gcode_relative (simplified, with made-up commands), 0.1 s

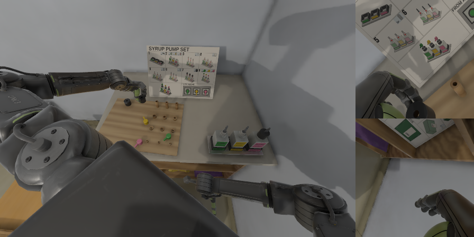R 241 -76 687, -35 -56 -75, 91 -4 -40, 96, tips 15 -12 123, 21 106 124, 4 106 125, -13 107 122, -28 104 102. L 382 538 893, 1 -1 -100, -92 -39 0, 32, tips 15 -22 124, 24 -69 126, 6 -68 125, -10 -40 59, -21 -40 53. Base. Head 37 53. Camera 80 49 1419, 48 36 -80, 61 -79 0

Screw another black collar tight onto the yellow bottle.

T2 G91 G1 X3.9 Y-23.5 Z12.7 A0.1 B0.3 C1.6 S16.6
